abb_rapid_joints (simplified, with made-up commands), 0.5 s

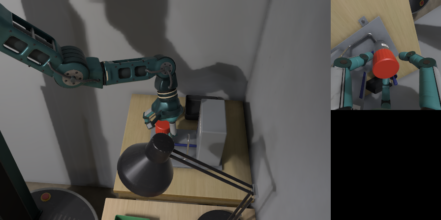R joints -36 34 50 -28 -82 -93, 482 262 901, -14 16 -98, -65 73 21, 67, tips 0 -42 152, 36 21 152, -36 21 152. Torso joints 832. Base. Camera 686 -498 1804, -18 67 -72, 96 28 3
MoveAbsJ [-35.5,33.9,50.5,-28.0,-81.9,-93.0], v10, fine, tool0;
g_MoveTo 66.7;
Set_thumb [0.0,-41.7,152.5];
Set_index [36.3,20.9,152.2];
Set_middle [-35.9,20.7,152.4];
Set_torso [831.7];
Set_base [0.0,0.0,0.0];

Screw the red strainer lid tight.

MoveAbsJ [-35.6,34.0,50.2,-28.1,-82.2,-92.1], v10, fine, tool0;
g_MoveTo 55.6;
Set_thumb [0.0,-39.4,152.5];
Set_index [29.8,17.5,152.2];
Set_middle [-29.5,17.3,152.5];
Set_base [0.1,0.0,0.0];
